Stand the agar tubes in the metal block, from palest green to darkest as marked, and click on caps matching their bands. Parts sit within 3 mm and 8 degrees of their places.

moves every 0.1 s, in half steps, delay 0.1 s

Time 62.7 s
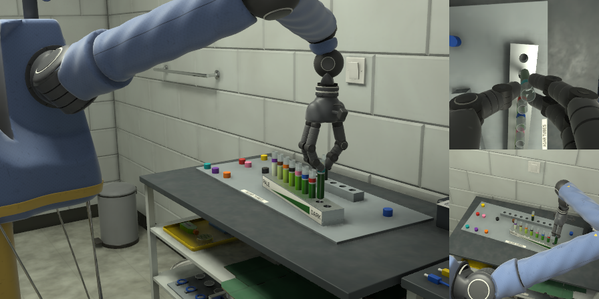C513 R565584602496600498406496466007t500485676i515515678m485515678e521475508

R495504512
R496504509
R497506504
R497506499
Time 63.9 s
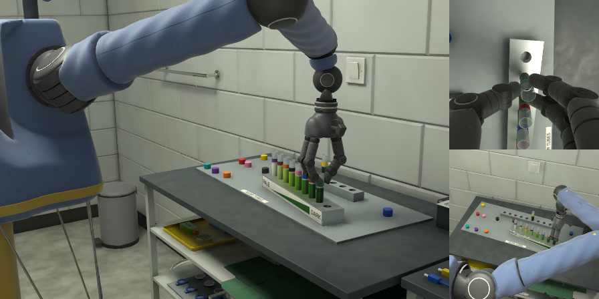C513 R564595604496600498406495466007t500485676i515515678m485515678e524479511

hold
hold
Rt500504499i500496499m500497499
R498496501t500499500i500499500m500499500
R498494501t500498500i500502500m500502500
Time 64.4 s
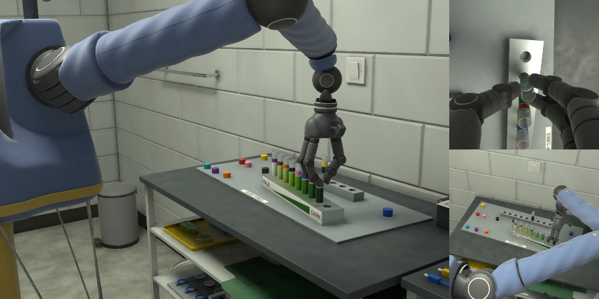C513 R564594604496600498406496466008t500485676i515515678m485515678e524479511

Rt500497500i500503500m500503500
R496488500t500497500i500504500m500504500e497494499
R496480500t500492500i500508500m500508500
R496466502t500491500i500509500m500508500
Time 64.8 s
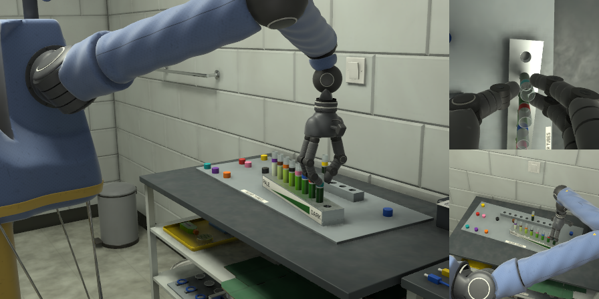C513 R564594604496600498406495466014t500482677i515518679m485518678e523478511

R499454507
R505456531501498497500t500496500
R511464562501496497500
R517476586500494500500e526468581
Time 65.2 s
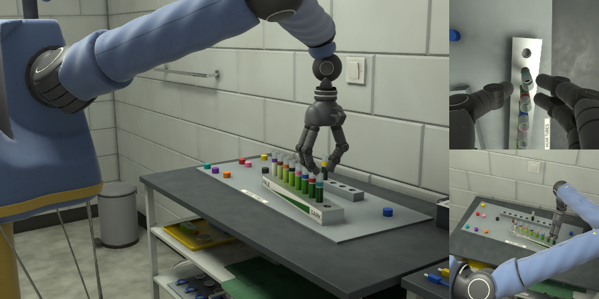C513 R565586607497600499406497465031t500473677i515526679m485526678e523475512

R521484602500494500500
R520492604501496497500
R520496604503496496500
R519500603501494497500e526492599
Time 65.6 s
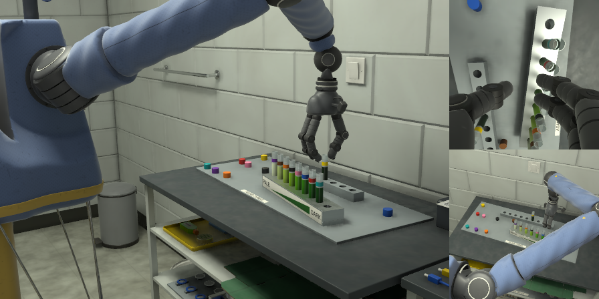C513 R570583628497600499408497462032t500472677i515527679m485526678e529469532

R520504604501494497500e523494603
R519506607503494496500e522502599
R520510604503496496500e519510598
R518512596503496496500e515514591
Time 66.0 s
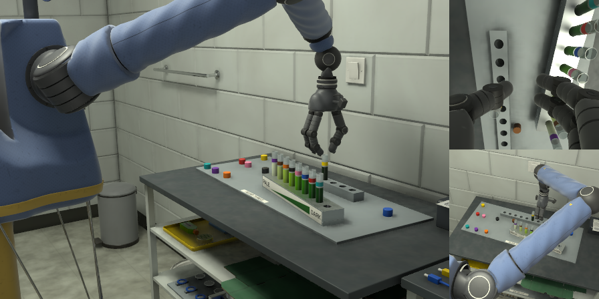C513 R574584651498600499410498457032t500472677i515527679m485526678e534467555

R515514582503494496500e512516579
R510512555
R507508535
R501504515502498499500
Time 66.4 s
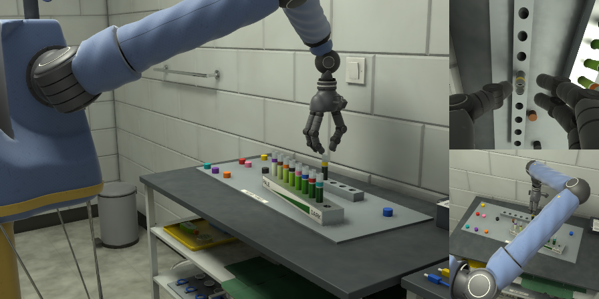C513 R578588669499600499411499454032t500472677i515527679m485526678e536468573

hold
hold
R498496501
hold
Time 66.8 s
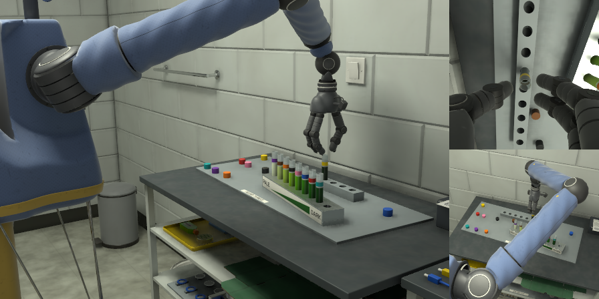C513 R579589671499600500411499454032t500472677i515527679m485526678e536469574

R496504502t500505500i500494500m500495500
R498518501
R499528503t500505500i500494499
R498530501t500505500i500494499m500495500
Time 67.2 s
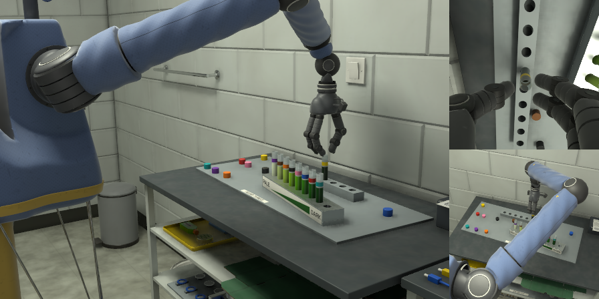C513 R579591671500600500411500454025t500476677i515523679m485523678e537470575

R496526502t500505500i500494500m500495500
R498518501t500505500m500495500
R498508501501500497500t500505500i500495500m500495500
R496502500t500505500i500494500m500495500
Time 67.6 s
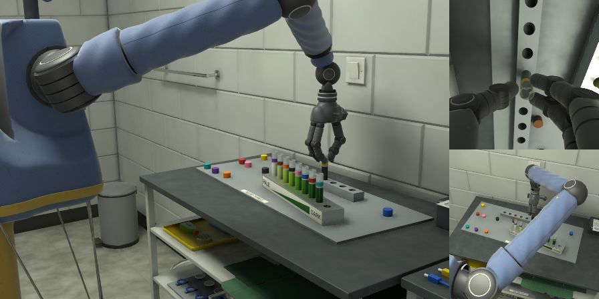C513 R579597671499600500411499454013t500481677i515517678m485518678e538474576

R496500500t500501500i500499500m500499500
Rt500503498i500497499m500498499
R497494499t500507497i500495498m500496498
R497486499t500509496i500494497m500494497
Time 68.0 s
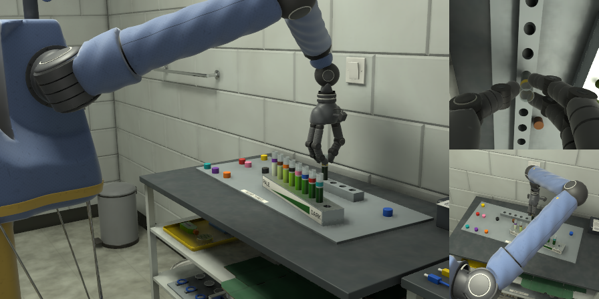C513 R579597671500600500411501454010t500483677i515515679m485516678e538474575

R498468501i500494497
R496448502t500509497i500493497m500493498e491476505
R490442485500502500500t500508497e490472485
R480454452e491480453
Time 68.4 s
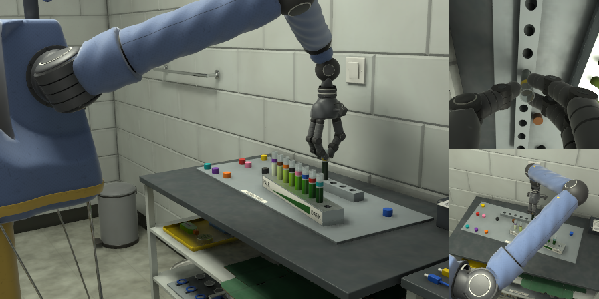C513 R579592671500600500411500454007t500485676i515514678m485515678e537471574

R477468420499504503500e491488426
R480478404499506503500
R486484397
R489490395497504504500
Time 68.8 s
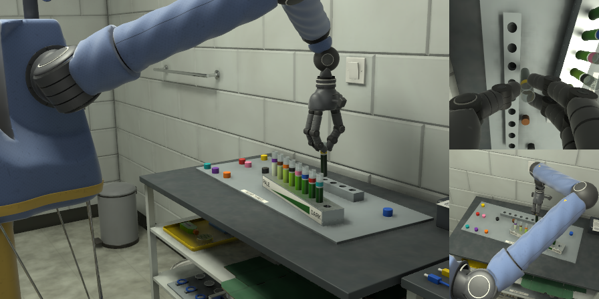C513 R575584656500600500410500456007t500485676i515514678m485515678e534467558

R488492394497506504500
R489492395e479506412
R490494393498504501500
R492494396496504502500
